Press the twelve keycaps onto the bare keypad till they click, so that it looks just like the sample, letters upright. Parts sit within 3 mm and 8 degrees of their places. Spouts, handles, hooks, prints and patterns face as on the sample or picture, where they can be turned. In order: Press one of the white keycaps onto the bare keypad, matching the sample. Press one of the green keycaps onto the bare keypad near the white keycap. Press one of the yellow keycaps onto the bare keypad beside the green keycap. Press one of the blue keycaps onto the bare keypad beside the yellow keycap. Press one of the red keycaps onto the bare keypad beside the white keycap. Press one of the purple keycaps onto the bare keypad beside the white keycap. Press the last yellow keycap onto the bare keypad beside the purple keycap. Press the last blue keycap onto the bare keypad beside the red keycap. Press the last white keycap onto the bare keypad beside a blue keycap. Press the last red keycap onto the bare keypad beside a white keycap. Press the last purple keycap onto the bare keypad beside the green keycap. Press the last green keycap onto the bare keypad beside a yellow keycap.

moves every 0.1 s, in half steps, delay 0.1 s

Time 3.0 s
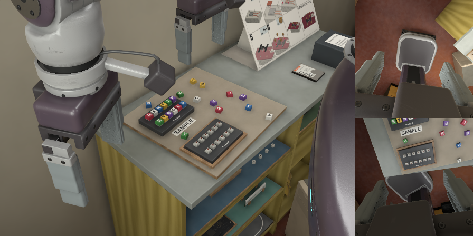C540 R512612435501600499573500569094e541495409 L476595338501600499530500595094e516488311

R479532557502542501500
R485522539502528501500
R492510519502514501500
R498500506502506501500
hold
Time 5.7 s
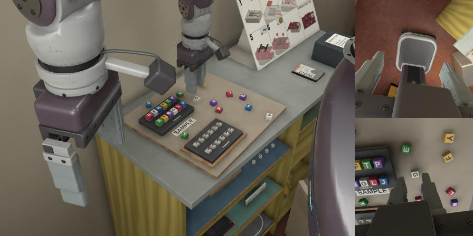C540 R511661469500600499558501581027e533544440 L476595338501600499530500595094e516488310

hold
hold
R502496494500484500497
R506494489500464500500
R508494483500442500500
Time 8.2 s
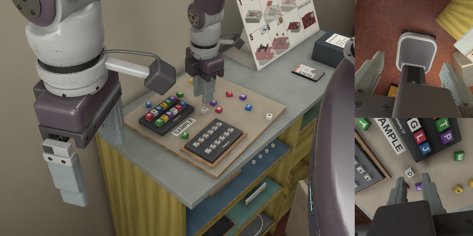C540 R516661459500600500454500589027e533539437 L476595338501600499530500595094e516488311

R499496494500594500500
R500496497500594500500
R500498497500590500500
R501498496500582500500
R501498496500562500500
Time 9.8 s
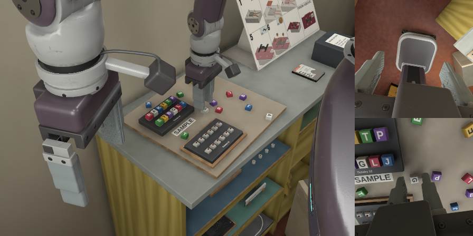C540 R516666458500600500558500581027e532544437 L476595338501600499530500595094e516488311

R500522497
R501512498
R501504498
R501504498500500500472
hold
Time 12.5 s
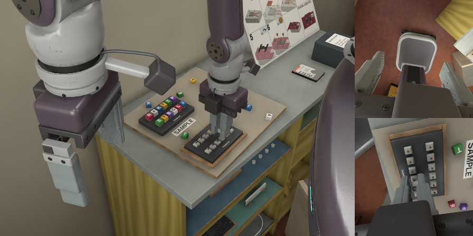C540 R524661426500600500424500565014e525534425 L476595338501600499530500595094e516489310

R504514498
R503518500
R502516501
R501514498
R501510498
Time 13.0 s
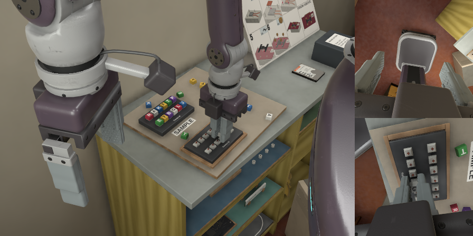C540 R525665426500600500424500565014e525538426 L476595338501600499530500595094e516489310

R501506498
R501502498499500502500
hold
hold
hold
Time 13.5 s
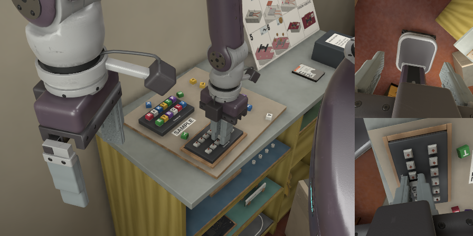C540 R525666426499600500424500565014e525539426 L476595338501600499530500595094e516489310

R501506498
R501510498
R501512498
hold
hold
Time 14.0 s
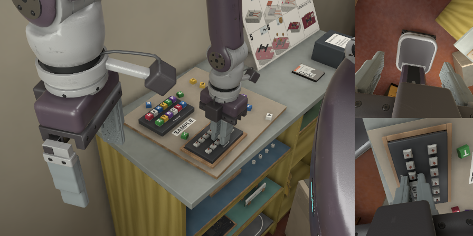C540 R525667426500600500424500565014e525540426 L476595338501600500530500595094e516489310

R501504498
R501500498498500499510
R501500498500500500509
hold
hold
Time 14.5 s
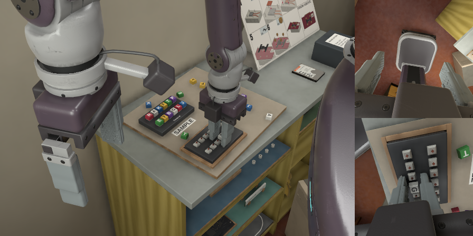C540 R524667426500600500424500565023e525540426 L476595338501600499530500595094e516489310

hold
hold
R501498498
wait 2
R501480498500500500504
R500464500500504500500
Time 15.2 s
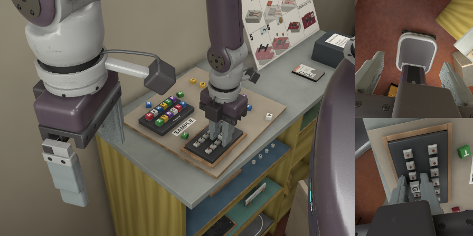C540 R525667426500600500424500565023e525540426 L476595338501600499530500595094e516489310

R490464503500518500500
R479474507500536500500
R465486513500560500500
R452492516500580500500
R444496520500594500500
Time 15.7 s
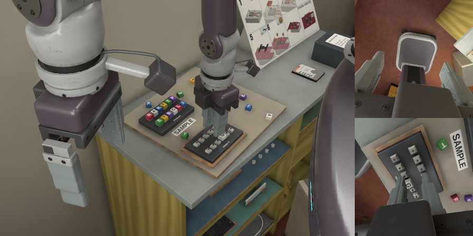C540 R519660428500600500449500586027e524533424 L476595338501600499530500595094e516489310

R443498521500598500500
R444500520500596500500e482510494 Le500498500
R449502516500588500500
R459504514500570500500
R473504509502548501500
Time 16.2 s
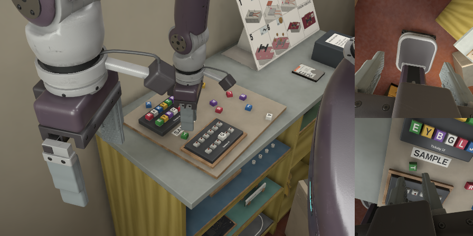C540 R505660433500600500528500596027e520535422 L476595338501600499530500595094e516488310

R486502505502524501500
hold
hold
R503498500500500500500
hold
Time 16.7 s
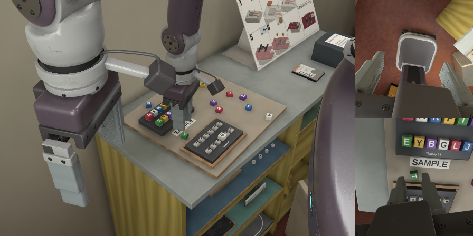C540 R502661434500600500543500590027e519537422 L476595338501600499530500595094e516488310

R501498498
R501502498
R502514497
R502526497
R501534498
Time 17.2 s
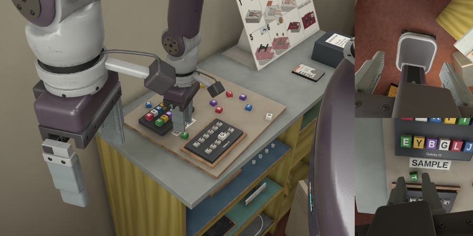C540 R502663434500600500543500590027e518538422 L476595338501600499530500595094e516488310

R501536498
R501528498
R501516498
R501506498
hold
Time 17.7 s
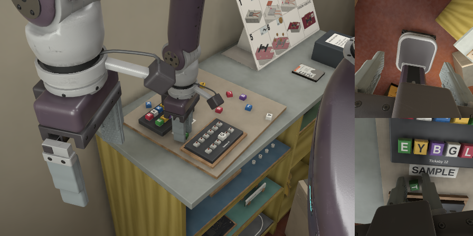C540 R502670434500600500543500590027e517545423 L476595338501600499530500595094e516488310

hold
R501498498500500500473
hold
hold
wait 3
R501480498
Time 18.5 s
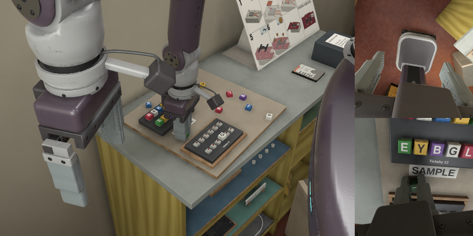C540 R502671434500600500543500590014e517546423 L476595338501600499530500595094e516488310

R501460498500498500500
R508448499500484500500
R518452499500464500500
R533468500500440500500
R542484502500420500500
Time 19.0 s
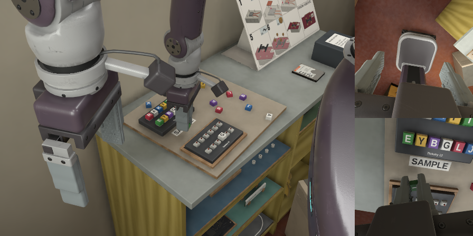C540 R504662434500600500531500595014e519537423 L476595338501600499530500595094e516488310

R547494501500406500500
R550498501500400500500
R550500501500402500500
R544502502500412500500e525502514 Le498500503
R533504500498432499500e526506505 Le499498502
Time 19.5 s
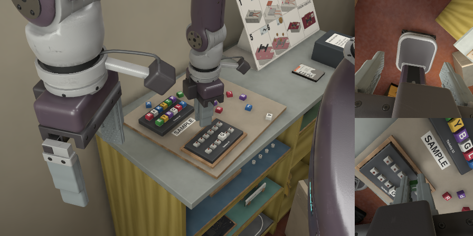C540 R516660435500600500453500588014e525534427 L476595338501600499530500595094e516488310

R523502500500452500500e522504502
R513500500500476500500e513502500
Re507502498 Le501502498
hold
hold
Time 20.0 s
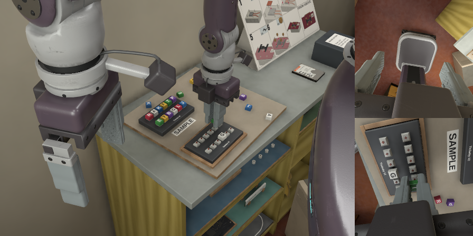C540 R521661435500600500424500565014e529535428 L476595338501600499530500595094e517489310

R500506497e481506521 Le499502502
R500514497e480514520
R501520498e489518511
R501518498
R501512498
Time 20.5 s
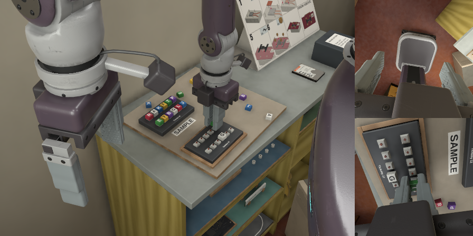C540 R521665435500600500424500565014e526538430 L476595338501600499530500595094e517489310

R500510497
hold
hold
R501504498
hold
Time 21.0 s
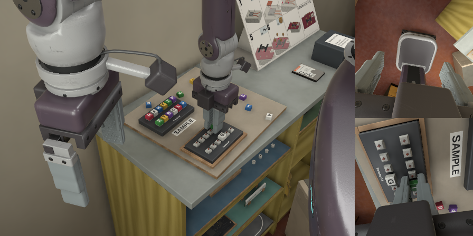C540 R521666435500600500424500565014e526539430 L476595338501600499530500595094e517489310

hold
R501508498
R501512498
hold
hold
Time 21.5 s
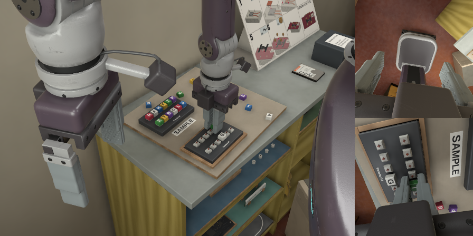C540 R521666435500600500424500565014e526539430 L476595338501600500530500595094e517489310

hold
R501520498
R501526498
R501526498
hold
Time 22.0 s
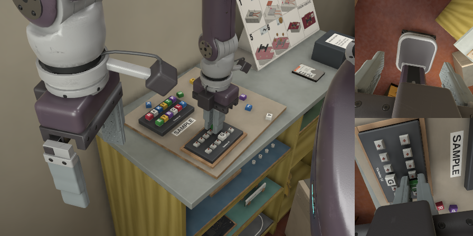C540 R521666435500600501424500565014e526540430 L476595338501600500530500595094e517489310

R500526497497498500500
hold
hold
hold
R501512498
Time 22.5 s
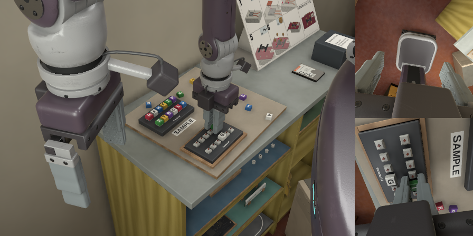C540 R521666435500600500424500565014e526540430 L477595338501600500530500595094e517489310

R501502498499500502510
R501500498500500500509
hold
R504498495500500500500
hold
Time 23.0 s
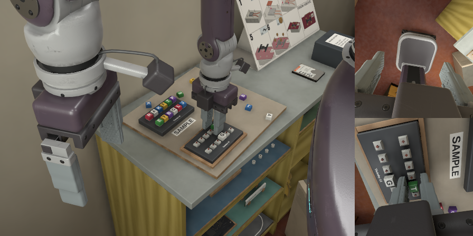C540 R521666435500600500424500565023e526540430 L476595338501600499530500595094e517489310

hold
hold
hold
hold
R501480498500500500504
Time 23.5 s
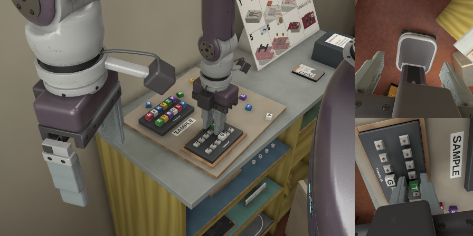C540 R521666435500600500424500565023e526539430 L476595338501600499530500595094e517489310

R502464501500502500500
R498462522500514500500e520470498 Le499498502
R499472547500530500500e527480511
R496480580500550500500e532494530
R493488606500566500500
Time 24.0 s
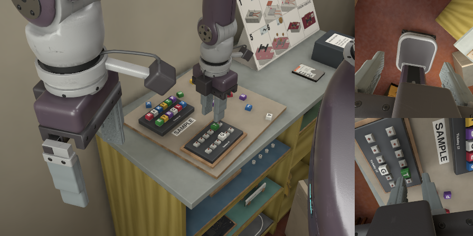C540 R521659442500600500434500575027e530534431 L476595338501600499530500595094e517489310

R492494623500576500500
R495498630503580500500
R496502626503578500500
R495506613503572500500
R496510586501556498500
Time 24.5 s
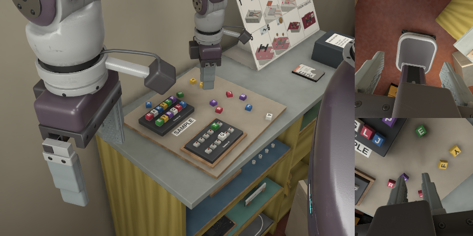C540 R519659473500600499496501600027e538540442 L476595338501600499530500595094e517489310

R497514559503538500500
R499510530503520500500
R500502510
hold
R500496497502500501500
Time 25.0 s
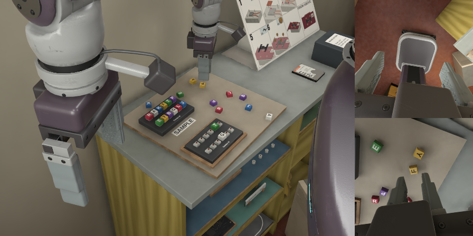C540 R518661484500600500520500598027e540550446 L476595338501600499530500595094e517489310

hold
hold
R501514498
R500528500
R500538500
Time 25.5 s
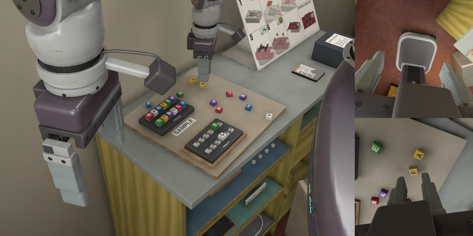C540 R518663484500600500520500598027e540550446 L476595338501600499530500595094e517489310

R500536500
R501528498
R501516498
hold
hold
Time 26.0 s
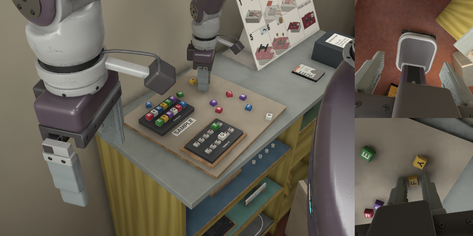C540 R518671485500600500520500598027e540559446 L476595338501600499530500595094e517489310

R501498498500500500473
hold
hold
hold
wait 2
R500478497
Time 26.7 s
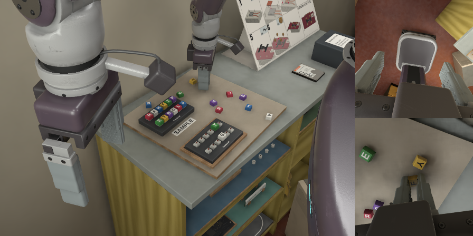C540 R518671485500600500520500598014e540559447 L476595338501600499530500595094e517489310

R501458496500502500500
R499446484500518500500
R501452466500536500500
R500462442500562500500
R502474423500582500500
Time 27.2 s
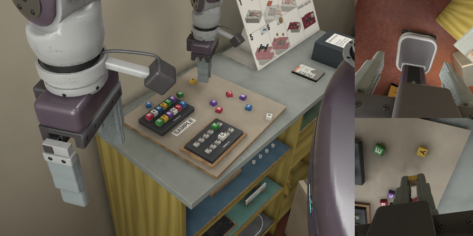C540 R518661480500600501537500593014e539549445 L476595338501600499530500595094e517489310

R500484412500596500500
R501492407497600500500
R501496404497604500500
R501498404500604500500
R501500404500604500500
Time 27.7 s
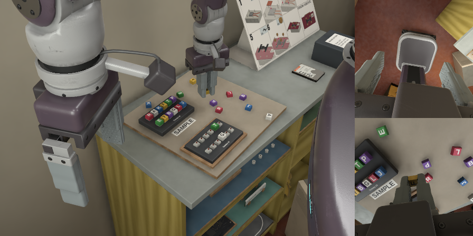C540 R518658458500600500595500531014e535537438 L476595338501600499530500595094e517489310

R501502404499604502500
R502506410499598502500
R500508419500588500500
R501510437500570500500
R502510456500550500500
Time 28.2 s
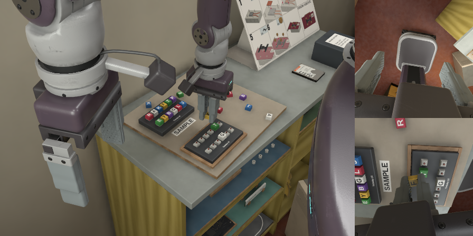C540 R518660436500600500586500449014e528534428 L476595338501600499530500595094e517489310

R501506476500526500500
hold
hold
R500498500500500500500
Re491500508 Le499502502
R503506500
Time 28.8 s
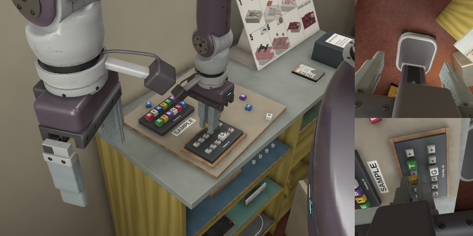C540 R518661431500600500576500435014e525535425 L476595338501600499530500595094e517489310

R506514499
R504518501
R503516500
R501514498
R502512497
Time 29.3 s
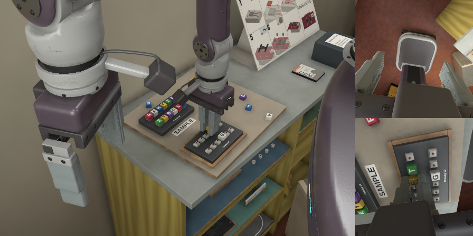C540 R518665432500600500576500435014e524538427 L476595338501600499530500595094e517489310

hold
R501504498
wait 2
R501510498
R501514498
R501520498
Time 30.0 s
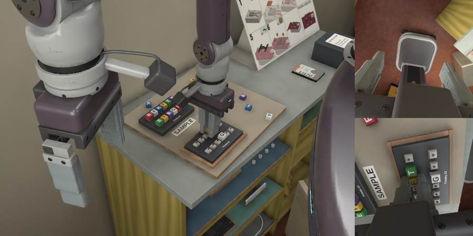C540 R518666432500600500576500435014e524539427 L476595338501600499530500595094e517489310

R501526498
hold
hold
hold
R501512498
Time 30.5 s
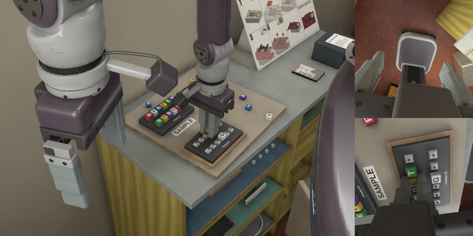C540 R518666432500600501576501435014e523540427 L476595338501600500530500595094e517489310

R501502498498500499510
R501500498498500499509
hold
hold
hold
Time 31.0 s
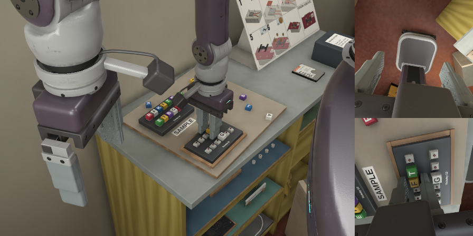C540 R518667432501600500576499435023e523540427 L476595338501600499530500595094e517489310

hold
hold
R500480500502500501504
R499464502502498501500
R485460513500490500500
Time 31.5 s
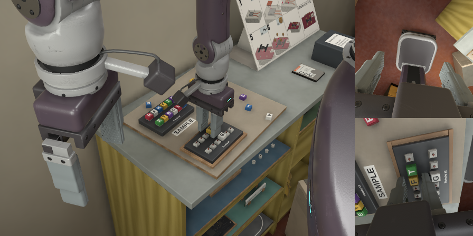C540 R518664432500600500576500435027e524539427 L476595338501600499530500595094e517489310

R464468530500478500500
R437478555500460500500
R418488573500448500500
R405494583500440500500
R401498588500438500500
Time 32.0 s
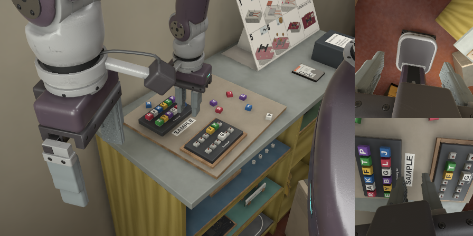C540 R504658445500600500592500462027e523535427 L476595338501600499530500595094e517489310

R404502585500440500500
R411506578502444501500
R430512560502456501500
R452514542502470501500
R477510520502484501500
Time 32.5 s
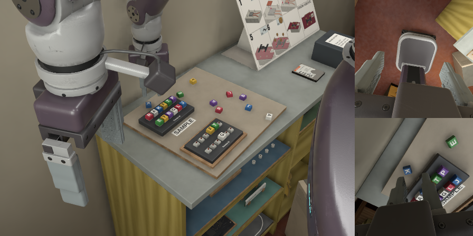C540 R482660464501600499600499508027e519552431 L476595338501600499530500595094e517489310

hold
hold
hold
R501512496
R501528496502500501500
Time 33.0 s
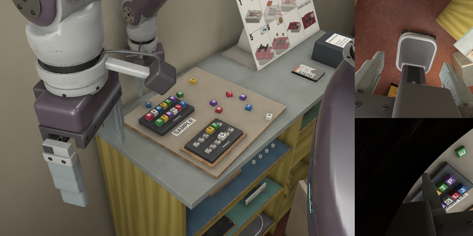C540 R480661465500600500599500513027e519558431 L476595338501600499530500595094e517489310

R501536496
R500536497
R500528497
R502518497
hold
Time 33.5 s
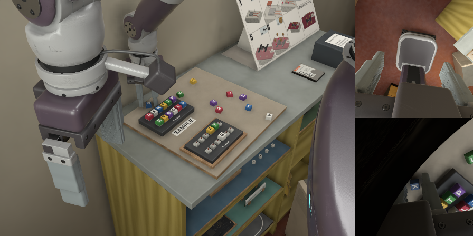C540 R480670465500600500599500513027e519567430 L476595338501600499530500595094e517489310

hold
hold
R501498498500500500473
hold
hold
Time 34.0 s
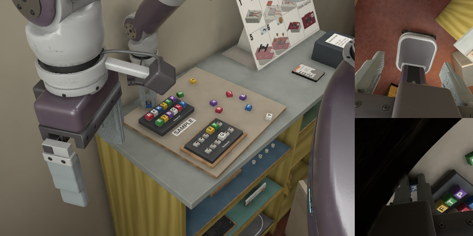C540 R480671465500600500599500513014e520568430 L476595338501600499530500595094e517489310

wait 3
R501478498
R502458497502498501500
R511448486500480500500
R524450473498458499500
R538460458498432499500
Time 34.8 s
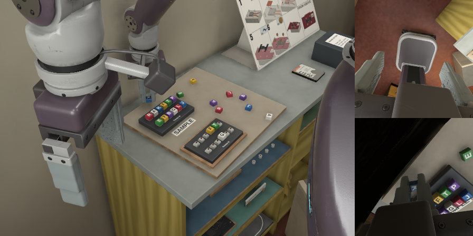C540 R481664464499600501598501518014e519559431 L476595338501600499530500595094e517489310

R550474445498410499500
R559484437498392499500
R563490435498386499500
R564494434498384499500
R563498432498384499500
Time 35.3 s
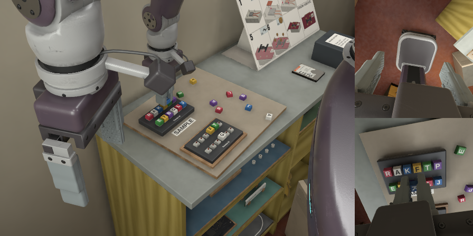C540 R493658451499600500555500583014e521541428 L476595338501600499530500595094e517489310

R563500432500384500500
R563502435500386500500
R560504440498392499500e499486492 Le499502502
R553506445498402499500
R543510455500422500500
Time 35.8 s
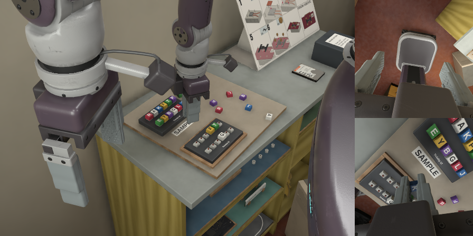C540 R509659435499600500458500591014e522534425 L476595338501600499530500595094e517489310

R530510468500446500500e505508486 Le501500498
R516506482500472500500e505506491
R505500494500490500500e501504496
Re498500499
hold
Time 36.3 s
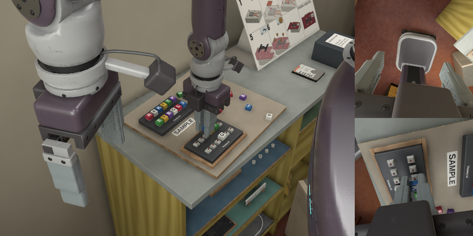C540 R515661428500600500424500565014e523535422 L476595338501600499530500595094e517489310

hold
hold
R501506498
R501516498
R501520498e504522498 Le497500500
R501518498e502520497
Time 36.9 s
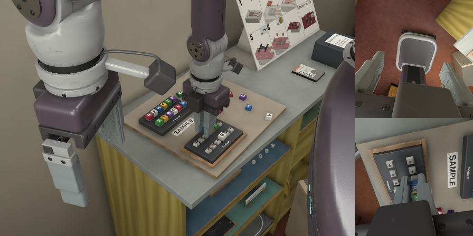C540 R515664428500600500424501565014e523538422 L476595338501600499530500595094e517489310

R501514498e504516498 Le500498500
R501510498
R501504498
R501504498500498500500
hold
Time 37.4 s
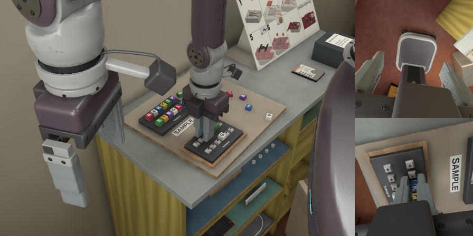C540 R515666428500600500424500566014e523540422 L476595338501600499530500595094e517489310

hold
R501508498
R503514500
R503520500
R503524500e504526498 Le498500499
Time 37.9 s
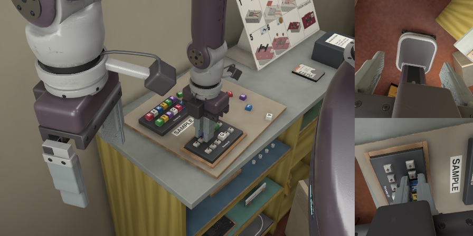C540 R515666428500600500424500565014e523540422 L476595338501600500530500595094e517489310

hold
R503524500
hold
hold
R503512500
